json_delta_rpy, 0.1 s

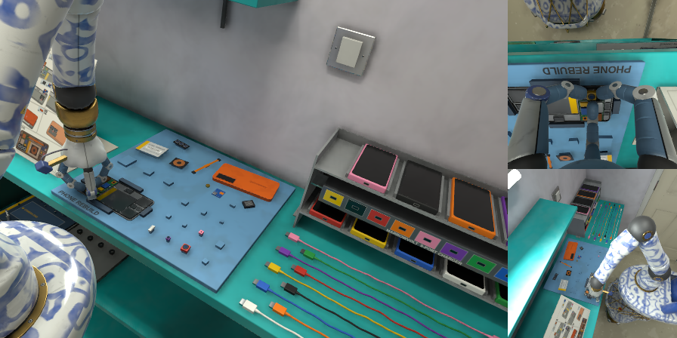R 367 160 821, 0 0 -100, 52 85 0, 17, tips 0 -18 133, 14 7 133, -14 8 132. Base. Camera -34 -390 1375, 76 30 -57, 47 -87 17

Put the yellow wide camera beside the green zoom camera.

{"arm": {"position": {"x": 0.0, "y": 0.0, "z": 1.7}, "grip": 0.13, "index": {"index_x": 1.3, "index_y": 0.8, "index_z": 0.0}}}
